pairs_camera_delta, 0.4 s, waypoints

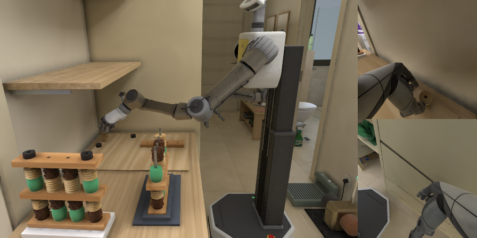R 256 27 1697, 39 88 29, -92 37 12, 104, tips 9 -10 133, 25 112 135, 7 113 135, -11 113 131. L -382 57 1260, -40 69 61, 62 -28 73, 26, tips 14 -21 134, 16 -80 135, 7 -47 80, -11 -44 71. Base. Camera 1400, -1 -95 -31

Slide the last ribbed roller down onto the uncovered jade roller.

R: position x=+0 y=+0 z=+0 rotation rx=+0.1 ry=+0.0 rz=+0.0 index index_x=+0 index_y=+0 index_z=+0 middle middle_x=+0 middle_y=+0 middle_z=+0 ring ring_x=+0 ring_y=+0 ring_z=+0 | L: position x=-14 y=+25 z=+23 rotation rx=+0.0 ry=-0.1 rz=+0.0 grip=+3 thumb thumb_x=+0 thumb_y=+2 thumb_z=+0 index index_x=+0 index_y=-2 index_z=+0 middle middle_x=+0 middle_y=+0 middle_z=+0 ring ring_x=+0 ring_y=+0 ring_z=-1 | base forward=+0 left=+0 turn_left=+0.0
